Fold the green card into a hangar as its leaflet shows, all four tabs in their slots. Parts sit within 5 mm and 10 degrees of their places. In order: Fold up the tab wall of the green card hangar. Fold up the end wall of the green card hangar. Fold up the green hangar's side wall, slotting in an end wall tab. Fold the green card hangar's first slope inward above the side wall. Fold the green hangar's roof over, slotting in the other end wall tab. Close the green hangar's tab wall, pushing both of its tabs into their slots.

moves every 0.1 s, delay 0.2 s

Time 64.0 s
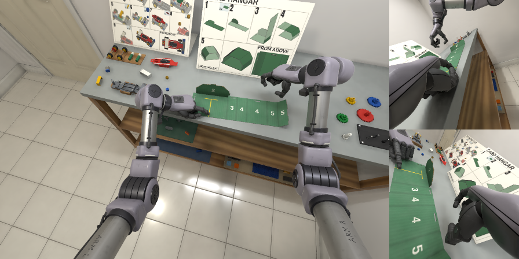C564 R572637362494600507439491579024t515519609i523573610m505544575r489540566l473538559e575625269 L499661342539592500410538479000t533422595i526390621m505460564r489463559l473464555e460629260 E497564

R451497504494516496500
R453499505494515496500
R453501505495513497500
R456505505497509498500
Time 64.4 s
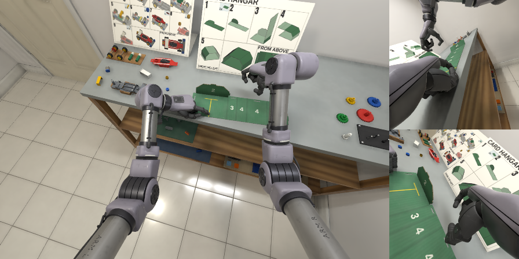C564 R551636363499600499461500592024t515519609i523573610m505544575r489540566l473538559e551624272 L499661342539592500410538479000t533422595i526390621m505460564r489463559l473464555e460629260 E497564

R459508505498506498500
R463510506
R467511506
R476510506
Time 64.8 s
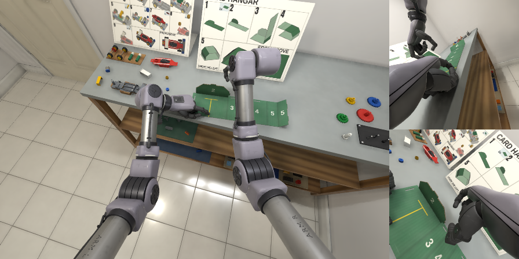C564 R533638366501600495473505596024t515519609i523573610m505544575r489540566l473538559e536620272 L499661342539592500410538479000t533422595i526390621m505460564r489463559l473464555e460629260 E497564

R484507506
R493504506
R498502504
hold
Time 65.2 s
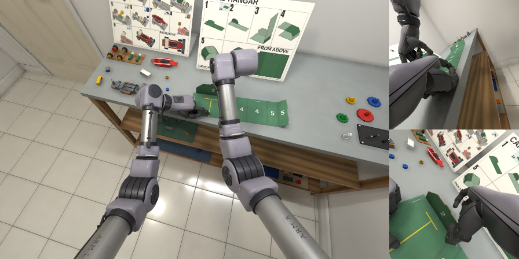C564 R524641369502600495473506596024t515519609i523573610m505544575r489540566l473538559e532618273 L499661342539592500410538479000t533422595i526390621m505460564r489463559l473464555e461629260 E497564

hold
R500501499
hold
hold
R500501500
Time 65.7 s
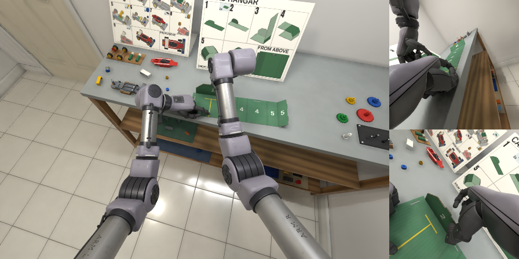C564 R524642370501600495473505596024t515519609i523573610m505544575r489540566l473538559e532617273 L499661342539592500410538479000t533422595i526390621m505460564r489463559l473464555e460629260 E497564

hold
R500500501
R500500501
R500501501
hold
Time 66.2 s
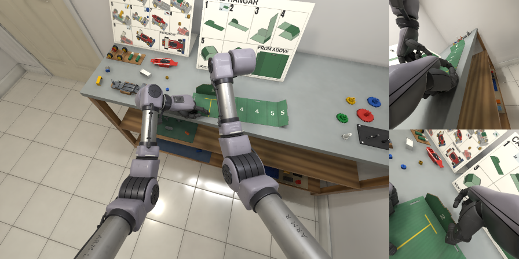C564 R524642370501600495473505596024t515519609i523573610m505544575r489540566l473538559e532617274 L499661342539592500410538479000t533422595i526390621m505460564r489463559l473464555e460629260 E497564

hold
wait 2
R500500500
hold
hold
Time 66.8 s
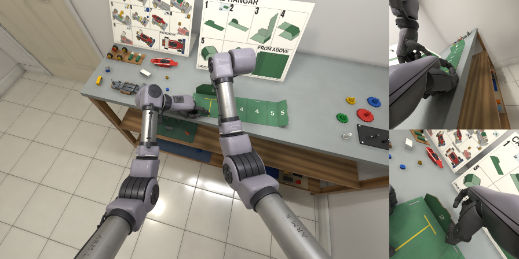C564 R524642371501600495473505596024t515519609i523573610m505544575r489540566l473538559e532617274 L499661342539592500410538479000t533422595i526390621m505460564r489463559l473464555e460629260 E497564

R500501499
hold
Li499512504
R501499497
R503497495
R508493493
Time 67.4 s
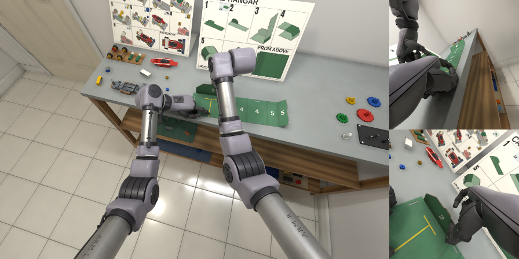C564 R524642371501600495473505596024t515519609i523573610m505544575r489540566l473538559e533617274 L499661342539592500410538479000t533422595i526390621m505460564r489463559l473464555e460629260 E497564

R515490493
R525489493500499500500
R533489492501497501500
R540493492502494502500
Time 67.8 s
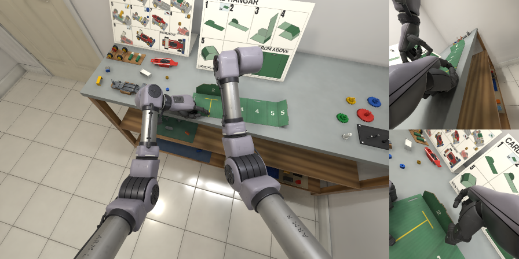C564 R531638368501600495472505596024t515519609i523573610m505544575r489540566l473538559e536619274 L499661342539592500410538479000t533422595i527389621m505460564r489463559l473464555e460629260 E497564

R547499492503490502500
R551504492504486502500 Li499513503
R554507491504484503500
R555508491505484504500 Li499513503
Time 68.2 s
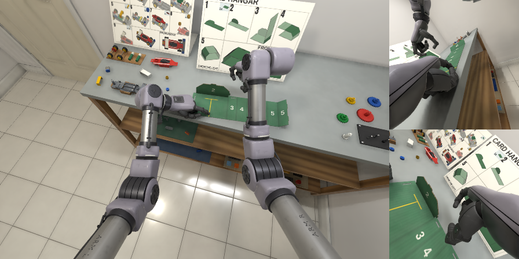C564 R550637365499600500459499591024t515519609i523573610m505544575r489540566l473538559e553624273 L499661342539592500410538479000t533422595i526390621m505460564r489463559l473464555e460629260 E497564

R554508491505484504500
R554509491505484503500 Li499513504
R554509491505485503500 Li499514504
R551511492503489503500
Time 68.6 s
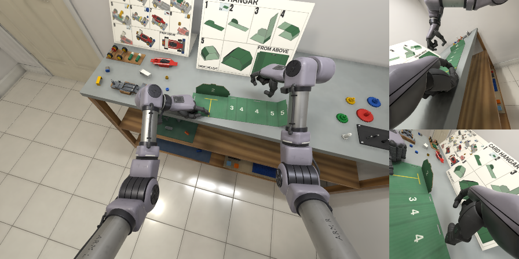C564 R573640362494600507438491578024t515519609i523573610m505544575r489540566l473538559e579625268 L499661342539592500410538479000t533422595i526390621m505460564r489463559l473464555e460629260 E497564

R546513492502492502500 Li499513504
R537515493 Li499513504
R529518494501499501500
R517521496
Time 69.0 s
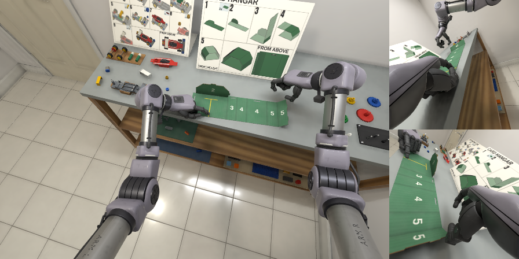C564 R591644359491599510429486569024t515519609i523573610m505544575r489540566l473538559e592621265 L499661342539592500410538479000t533422595i526390621m505460564r489463559l473464555e460629260 E497564

R507521498 Li499513504
R498518500 Li499513504
R493513500
R493508500 Li499513504
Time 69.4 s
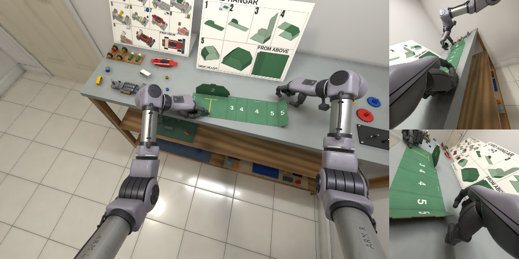C564 R597653358489599510429485569024t515519609i523573610m505544575r489540566l473538559e597620263 L499661342539592500410538479000t533422595i526390621m505460564r489463559l473464555e460629260 E497564

R494504500
hold
hold
R500501499
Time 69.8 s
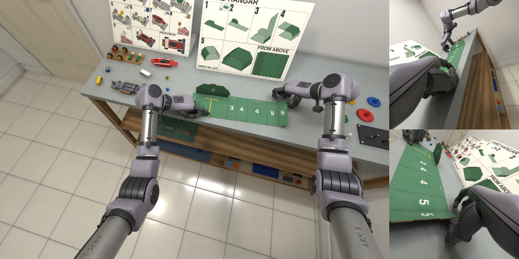C564 R595655359490599510429485569024t515519609i523573610m505544575r489540566l473538559e595622263 L499661342539592500410538479000t533422595i526390621m505460564r489463559l473464555e460629260 E497564

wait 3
R498500500
R496500500 L499505498
R493500500
R492499500 L499505498i499513504
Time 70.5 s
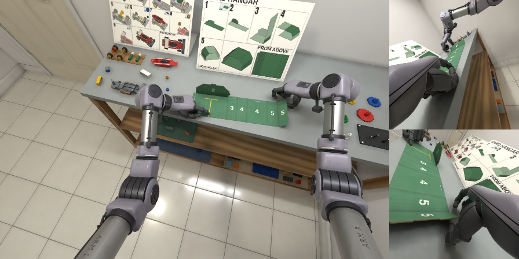C564 R595655359490599510429486569024t515519609i523573610m505544575r489540566l473538559e594622263 L499661342539592500410538479000t533422595i526390621m505460564r489463559l473464555e460629260 E497564

R492496500 Li499513504
R493492500 Li499513504
R494488500
R495485500
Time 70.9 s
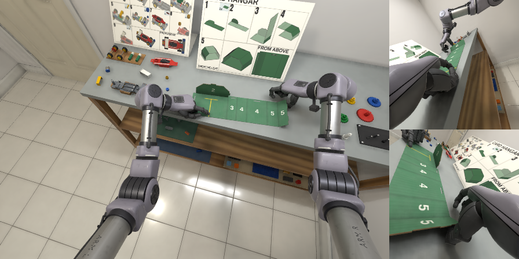C564 R591654359490599510429486569024t515519609i523573610m505544575r489540566l473538559e593623264 L499661342539592500410538479000t533422595i526390621m505460564r489463559l473464555e461629260 E497564

R495481500
R494477500500500501500
R493474500
R491472501500500502500 Li499512503
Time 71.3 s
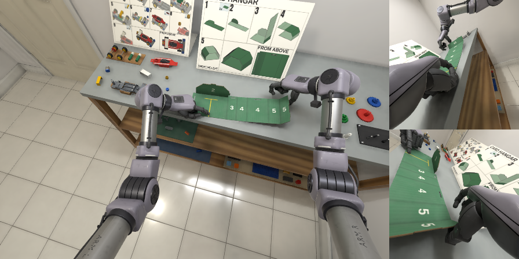C564 R589648360490599510429486569024t515519609i523573610m505544575r489540566l473538559e593622264 L499661342539592500410538479000t533422595i526390622m505460564r489463559l473464555e460629260 E497564

R488470501
R485468502500500502500
R482469502500500503500
R481470502500500503500
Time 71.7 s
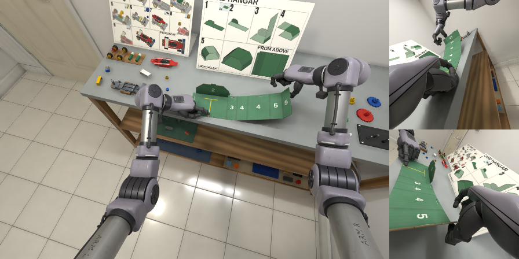C564 R585634360488599511429484569024t515519609i523573610m505544575r489540566l473538559e591619268 L499661342539592500410538479000t533422595i526391621m505460564r489463559l473464555e461629260 E497564

R480470502
R480474503500500502500
R484481502 Li499511503
R490489501500499501500
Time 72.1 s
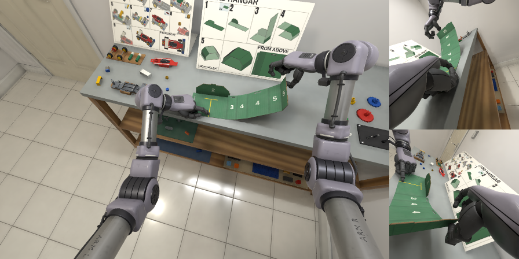C564 R576621362484598511430481569024t515519609i523573610m505544575r489540566l473538559e587616273 L499661342539592500410538479000t533422595i526391621m505460564r489463559l473464555e461629260 E497564

R495495500
Li499511504
Rt501500500
hold
